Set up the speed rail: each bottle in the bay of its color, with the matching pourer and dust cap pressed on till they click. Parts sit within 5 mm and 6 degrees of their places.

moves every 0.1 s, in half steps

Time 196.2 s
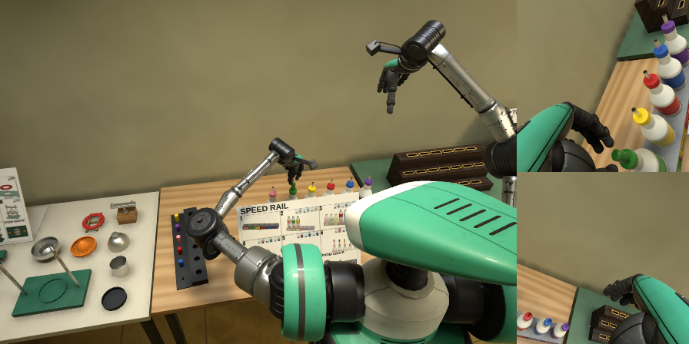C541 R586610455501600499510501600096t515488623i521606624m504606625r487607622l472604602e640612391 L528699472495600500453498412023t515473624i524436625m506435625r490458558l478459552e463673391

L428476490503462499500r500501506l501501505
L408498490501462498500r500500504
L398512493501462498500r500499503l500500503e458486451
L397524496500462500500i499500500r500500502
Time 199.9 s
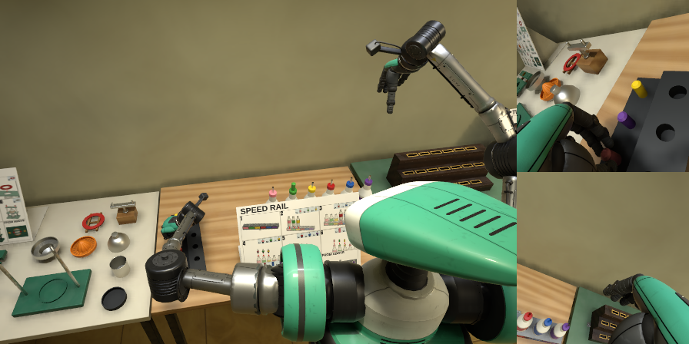C541 R586610455501600499510501600096t515488623i521606624m504606625r487607622l472604602e640612391 L420752446500600500593500463011t515466625i523439625m506441626r490459566l478461559e444672356

Lt500501500m501500500
Lt500498499i500499500m500501499
Lt501490497i500502499m500504498r500500499l501500499
Lt501482494i499505498m499508496r500500497l501500497
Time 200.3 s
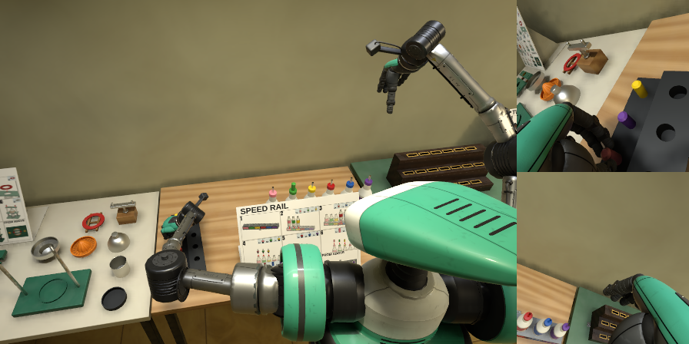C541 R586610455501600499510501600096t515488623i521606624m504606625r487607622l472604602e640612391 L420752446500600500593500463008t516464624i524440625m506442625r490459565l479461559e444672356

Lt502480493i498509497m499510496
L500496500m499510495r500500497
L500484500500502500500t501486495m500508496r500500497l501500498
L502468501500504500500t501489496i499507497m501506497l501499498
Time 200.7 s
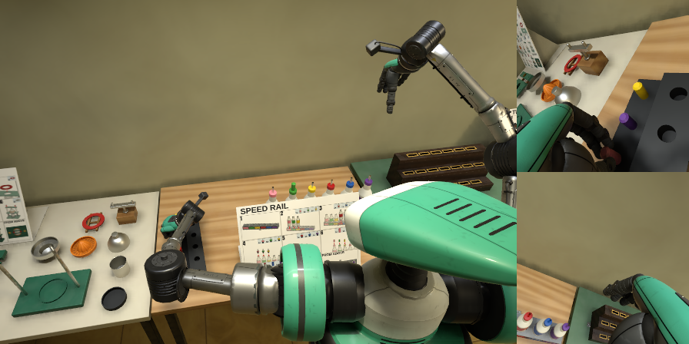C541 R586610455501600499510501600096t515488623i521606624m504606625r487607622l472604602e640612391 L420749446500600500592500462006t516463624i523440625m506444625r490459561l479461556e444671356

L508452501502508501500i499507498r500500497l500499498
L521442503500514500500l500500498
L544440509500516500500t500488496i499506498r500499497l500500498
L568440515500518500500
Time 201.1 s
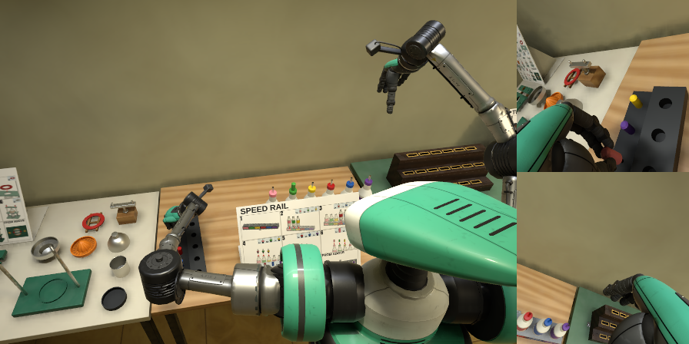C541 R586610455501600499510501600096t515488623i521606624m504606625r487607622l472604602e640612391 L427738448499600501588501453007t516464624i523441625m507443625r490459558l479460553e443667353

L583444519500518500500t500487496i499507498r500499498l500499498
L590448520498518499500t501485495i499508498m499507497r500499498
L591452520498518499500t501483494i499508497m499508496e504498521
L591452520498518499500t501482493i498509497m499509496r499499499l500499499e506502522
